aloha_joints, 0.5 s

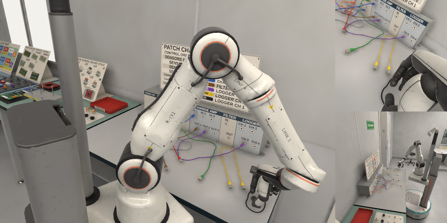R joints 39 21 123 -109 -66 83, 455 -121 55, -12 21 -97, 76 65 5, 7, tips 24 46 155, 25 88 157, 9 62 105, -14 57 94, -30 56 85. Torso joints 501. Base. Camera -214 -495 705, 54 74 -41, 82 -58 3
[0.689, 0.372, 2.144, -1.901, -1.150, 1.448, 0.05, 0.024, 0.046, 0.155, 0.025, 0.088, 0.157, 0.009, 0.062, 0.105, -0.014, 0.057, 0.094, -0.030, 0.056, 0.085, 0.501, 0.000, 0.000, 0.000]

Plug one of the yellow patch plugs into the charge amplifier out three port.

[0.499, 0.460, 1.924, -2.117, -1.497, 1.476, 0.05, 0.025, 0.047, 0.155, 0.025, 0.087, 0.157, 0.009, 0.062, 0.106, -0.014, 0.057, 0.094, -0.030, 0.056, 0.085, 0.501, 0.000, 0.000, 0.000]
